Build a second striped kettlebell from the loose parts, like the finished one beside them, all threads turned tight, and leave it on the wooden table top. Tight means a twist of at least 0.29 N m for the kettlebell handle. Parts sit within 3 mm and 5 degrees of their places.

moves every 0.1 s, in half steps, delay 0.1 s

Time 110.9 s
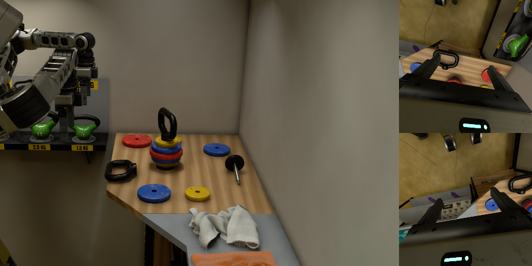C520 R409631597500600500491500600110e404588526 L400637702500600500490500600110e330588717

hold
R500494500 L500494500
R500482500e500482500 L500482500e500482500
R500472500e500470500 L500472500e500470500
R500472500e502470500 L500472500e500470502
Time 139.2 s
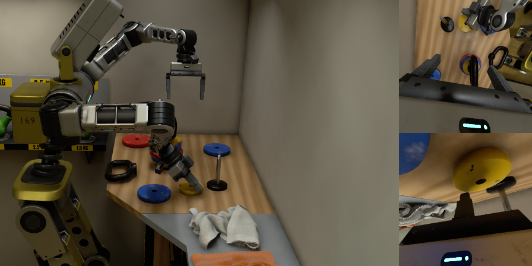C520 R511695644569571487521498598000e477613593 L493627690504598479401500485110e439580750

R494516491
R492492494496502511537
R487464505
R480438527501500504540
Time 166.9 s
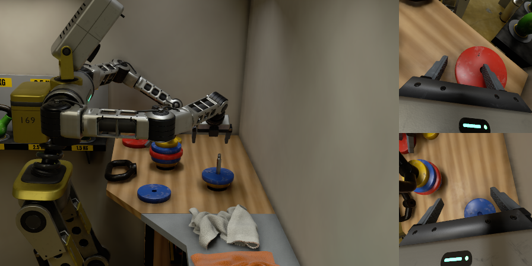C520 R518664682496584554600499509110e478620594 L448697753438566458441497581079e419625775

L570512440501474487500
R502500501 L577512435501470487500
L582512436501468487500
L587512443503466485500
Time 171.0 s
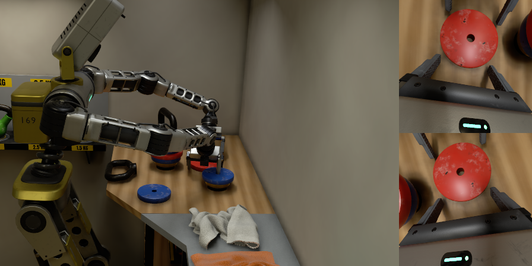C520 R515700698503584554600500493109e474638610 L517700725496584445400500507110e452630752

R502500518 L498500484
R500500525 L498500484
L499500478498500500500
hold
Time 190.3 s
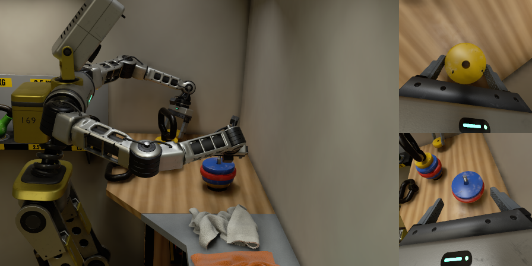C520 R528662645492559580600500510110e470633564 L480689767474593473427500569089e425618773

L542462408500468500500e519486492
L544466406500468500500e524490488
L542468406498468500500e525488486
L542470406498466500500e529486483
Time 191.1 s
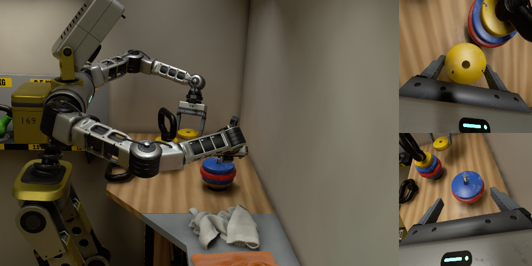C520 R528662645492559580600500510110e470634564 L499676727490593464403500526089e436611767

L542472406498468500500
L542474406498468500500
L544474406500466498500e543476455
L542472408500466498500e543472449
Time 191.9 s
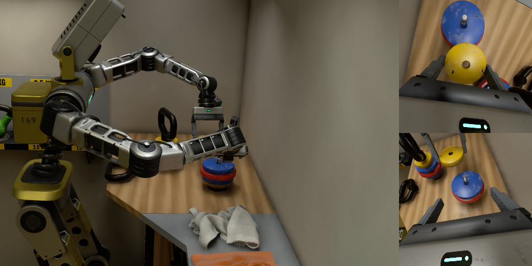C520 R528662645492559580600500510110e470633564 L518667685508593464403499477089e455603746

L538486417500470498500
L532496433500474498500
L518498463500484500500
hold
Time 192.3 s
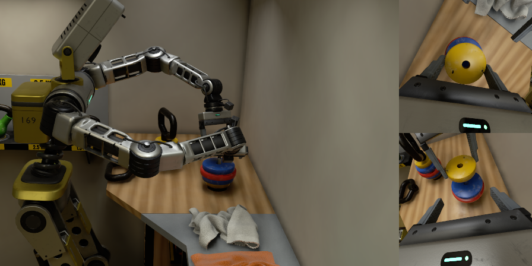C520 R528662645492559580600500510110e470633564 L526665667517593467410500456089e462600731

hold
L499494502498500499500
hold
hold
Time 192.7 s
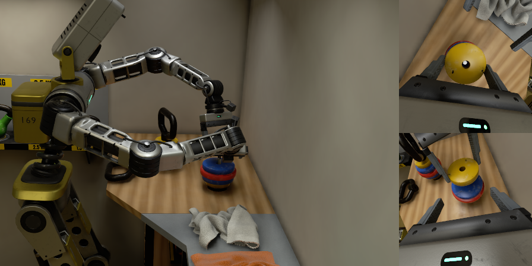C520 R528662645492559580600500510110e470633564 L527665666518593467412500453089e463601729

L499498502
L497504503
L497510503
L499512502
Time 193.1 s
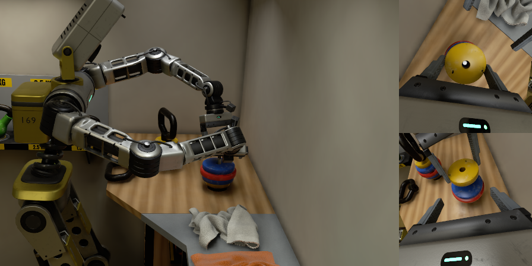C520 R528662645492559580600500510110e470633564 L526666666518593467412500453089e463601730

L500514502
L500516500
L500520500
L498526500
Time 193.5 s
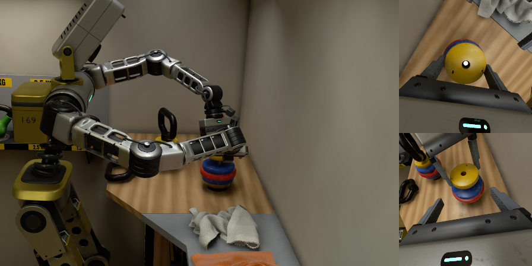C520 R528662645492559580600500510110e470633564 L527670666518593467412500453089e463603730

L498524500
L498524500500500500521
L498512500
hold
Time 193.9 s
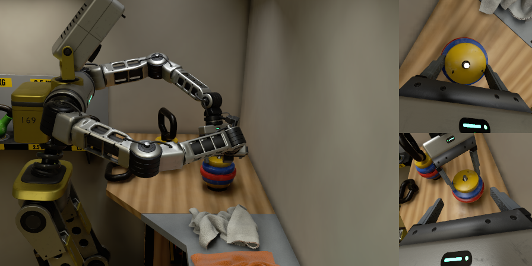C520 R528662645492559580600500510110e470633564 L527676665518592466412500453103e464606729

hold
hold
hold
hold
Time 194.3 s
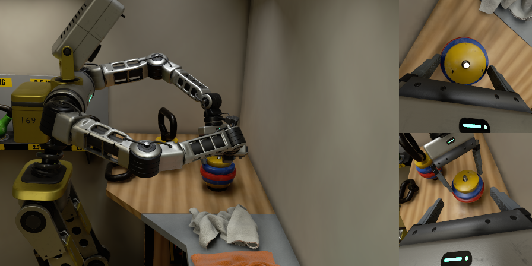C520 R528662645492559580600500510110e470633564 L526677666518592466412500453110e464607730

R500470500 L497484505
R500438500 L494464512e492472508
R500418500 L493446514e488464511
R498420500 L493438512
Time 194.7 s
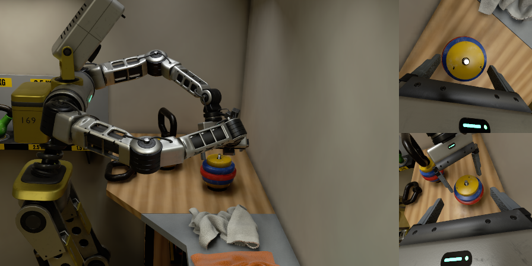C520 R528653645493559580600500509110e470631564 L526672667518593467412500453110e463604731

R500450502 L499440504
R500484500 L505448495
L504470493
hold
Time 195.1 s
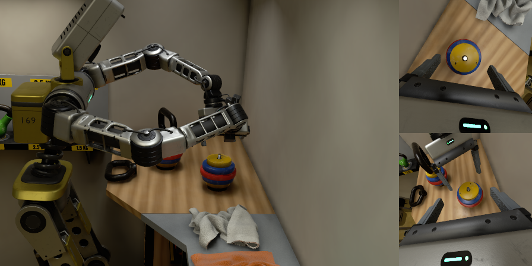C520 R528644645492559580600500510110e471625564 L526659668518592466412500453110e461598732

hold
hold
B500500501
B500500509
B500500523
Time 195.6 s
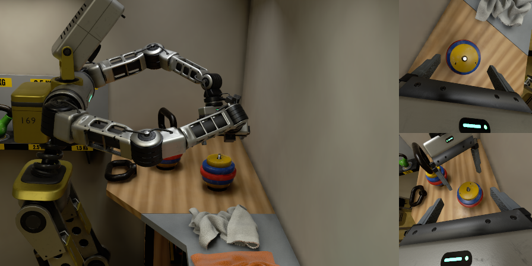C520 R528644645492559580600500510110e471625564 L526659668518593467412500453110e461597732

R499500504 L500500502 B500500538
L501500504 B500500551
R499500504 B500500561
L499500502 B500500567
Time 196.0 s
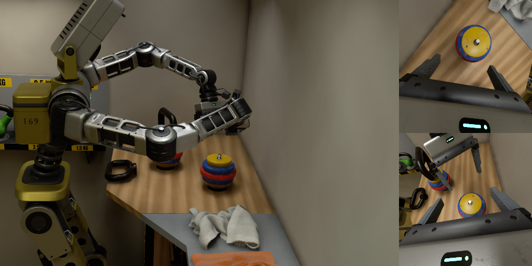C520 R527644663482559579597500523110e480625574 L522659686522593469419500442110e451597739

B500500568
B500500565
B500500558
B500500547
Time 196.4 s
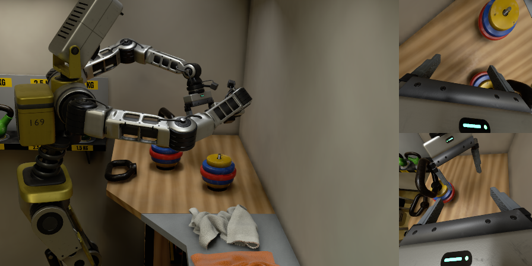C520 R521644692466559573591500542110e493625595 L511659713528592474432500427110e431597751

B500500533
R501500498 L501500498 B500500518
hold
R503500495 L501500498
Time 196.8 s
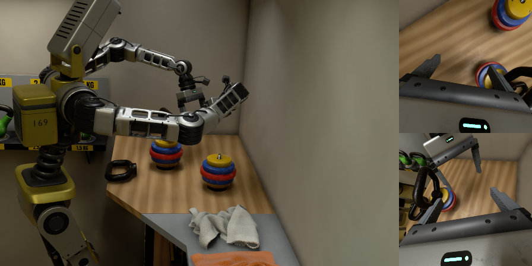C520 R517644704460559570587500550110e498625607 L505659724530592477439500421110e420597755

L501500498
R500500500
hold
hold
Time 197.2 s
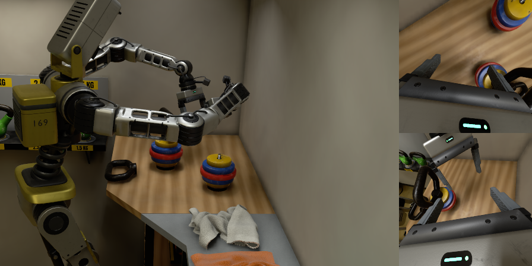C520 R517644703460559570587500550110e498625606 L506659723530592477439500421110e420597755

hold
R483476496494502499497
R463450492487504497500
R440442487483504496495
R420450482479506497490
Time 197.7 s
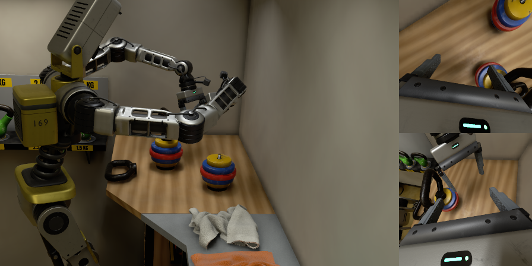C520 R513639702462563568588501548107e499622604 L506659723530593477439500421110e420597755

R405464479479506497500
R398480479478506495496
R395490479478506495500
R392496478479506497495
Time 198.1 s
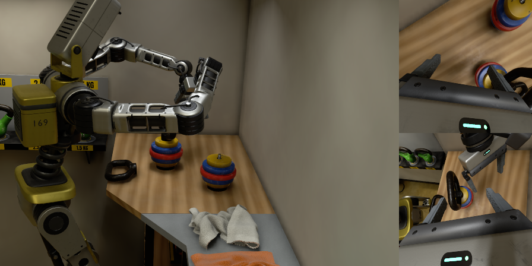C520 R493631698468574559590505543093e498613599 L506659723530592477439500421110e420597755

R394500477479508497500e494458501
R394502477478508495495e493452512
R392506478478508495500e493454522
R394512477479508497495e491456533
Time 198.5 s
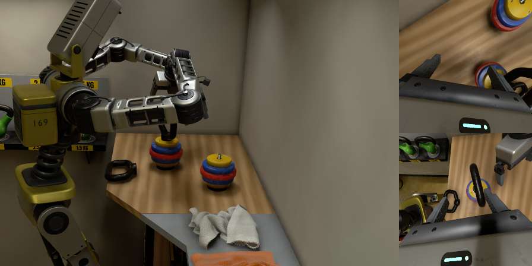C520 R470631693474584548593508537083e497604598 L506659723530593477439500421110e420597755

R397520479478508495500
R398530479478508495496
R405544479480508494500
R413556479480508494495
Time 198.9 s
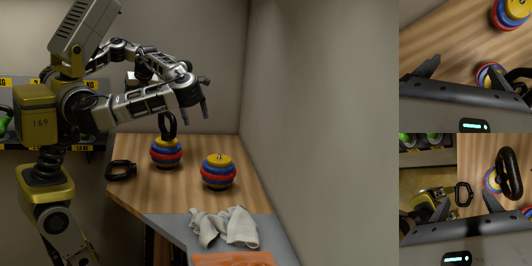C520 R446635688481592534595509529074e494594608 L506659723530593477439500421110e420597755

R428574482480510494500
R443590487480510492495e479486577
R463600490480510492500
R475604491482508492495
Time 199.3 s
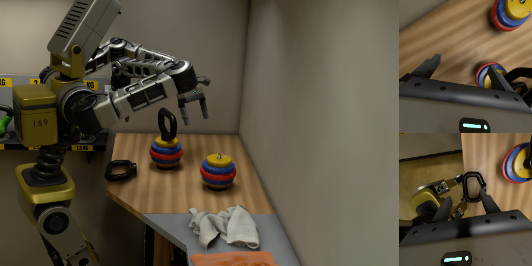C520 R430651684488597521597507521064e490589624 L506659723530593477439500421110e420597755

R482608492482508492500
R484608491482510492496
R488600493484510491500
R492586494486508491500
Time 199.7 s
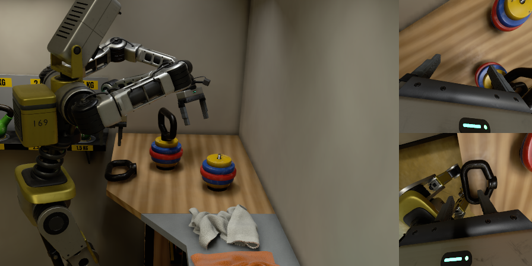C520 R426675682496600507599503514055e485595642 L506659723530593477439500421110e420597755

R497552497
hold
R502500500500500500500
hold
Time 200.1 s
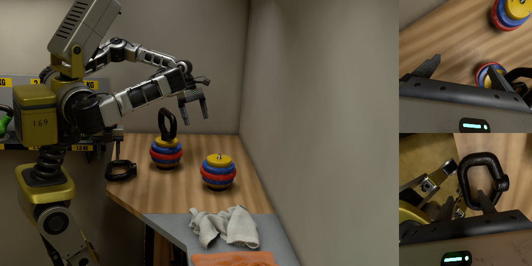C520 R425687681500600500599500510055e482601650 L506659723530593477439500421110e420597755

R500502502
R498520500
R498538499500502500500
R500546498
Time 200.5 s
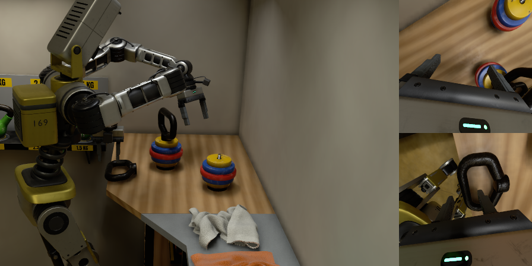C520 R425689681500600500599500510055e482602650 L506659723530592477439500421110e420597755

R500548498e491522516
R500540498
R500528500
R500514500
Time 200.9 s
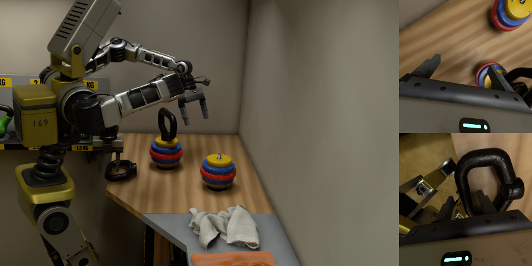C520 R424699681500600500600500509055e480608653 L506659723530592477439500421110e420597755

R500504500
hold
R500500500500500500460
R500500500500500500460
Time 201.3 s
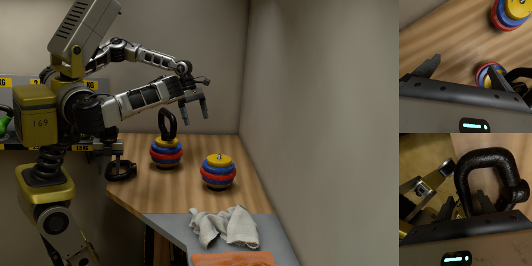C520 R424701681500600500600500509055e480609654 L506659723530592477439500421110e420597755

R500500500500500500460
R496500499500500502475
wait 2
R495490497499506515500
R497480495498512527500
